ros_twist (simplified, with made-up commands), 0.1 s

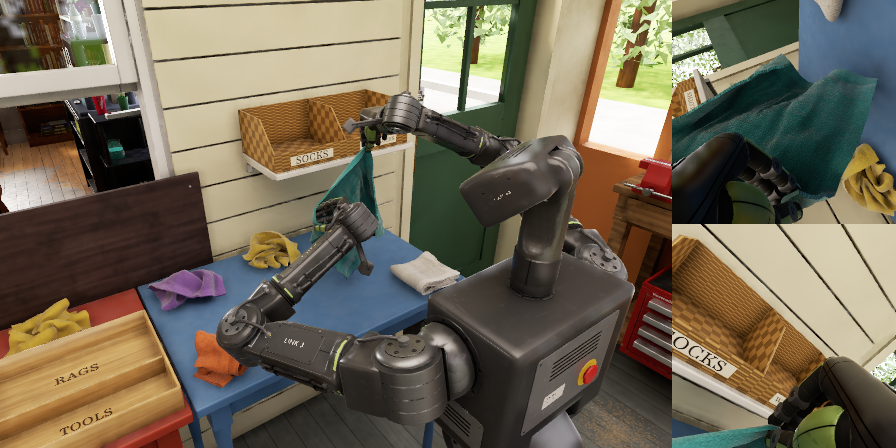R 575 -107 1185, 45 -22 -87, 84 -22 49, 0, tips 16 38 125, 21 54 127, 4 53 127, -12 47 122, -28 49 109. L 545 53 1019, 85 34 -40, -33 94 10, 0, tips 18 -42 125, 25 -56 127, 5 -49 126, -13 -49 122, -28 -49 110. Base. Camera -296 553 1536, 74 -48 -46, -55 -83 -2

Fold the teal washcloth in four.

right_twist: {linear: {x: -0.009, y: -0.014, z: -0.028}, angular: {x: 0.04, y: 0.10, z: 0.18}}
right_gripper: {position: 0.000}
right_thumb: {thumb_x: 0.000, thumb_y: 0.000, thumb_z: 0.000}
right_index: {index_x: 0.000, index_y: 0.000, index_z: 0.000}
right_middle: {middle_x: 0.000, middle_y: 0.000, middle_z: 0.000}
right_ring: {ring_x: 0.000, ring_y: 0.000, ring_z: 0.000}
right_little: {little_x: 0.000, little_y: 0.000, little_z: 0.000}
left_twist: {linear: {x: 0.009, y: 0.063, z: 0.062}, angular: {x: -0.33, y: 0.35, z: -0.35}}
left_gripper: {position: 0.000}
left_thumb: {thumb_x: 0.000, thumb_y: 0.000, thumb_z: 0.000}
left_index: {index_x: 0.000, index_y: 0.000, index_z: 0.000}
left_middle: {middle_x: 0.000, middle_y: 0.000, middle_z: 0.000}
left_ring: {ring_x: 0.000, ring_y: 0.000, ring_z: 0.000}
left_little: {little_x: 0.000, little_y: 0.000, little_z: 0.000}
cmd_vel: {linear: {x: 0.000, y: 0.000}, angular: {z: 0.00}}
